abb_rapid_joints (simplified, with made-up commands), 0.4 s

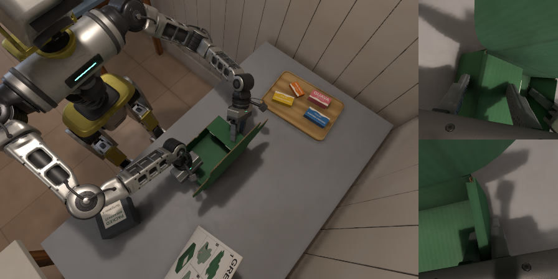R joints 69 10 -104 87 45 -74 97, 461 4 27, 41 -5 -91, -12 -99 0, 8. L joints 19 43 -20 95 72 -67 15, 491 236 86, 36 -53 -77, -10 -84 53, 55. Torso joints 468. Base. Camera 626 -119 926, -23 30 -92, 79 61 0
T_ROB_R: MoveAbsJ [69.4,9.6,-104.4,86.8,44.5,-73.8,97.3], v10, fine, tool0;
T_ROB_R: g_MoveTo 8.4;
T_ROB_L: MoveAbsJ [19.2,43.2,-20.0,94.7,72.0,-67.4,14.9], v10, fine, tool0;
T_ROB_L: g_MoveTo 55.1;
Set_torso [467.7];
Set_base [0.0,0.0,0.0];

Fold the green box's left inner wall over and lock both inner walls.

T_ROB_R: MoveAbsJ [69.1,9.4,-104.6,86.2,44.3,-73.4,97.4], v10, fine, tool0;
T_ROB_R: g_MoveTo 4.5;
T_ROB_L: MoveAbsJ [22.5,42.0,-29.5,99.1,51.3,-70.2,24.0], v100, fine, tool0;
T_ROB_L: g_MoveTo 38.7;
Set_base [-0.1,-0.1,0.0];
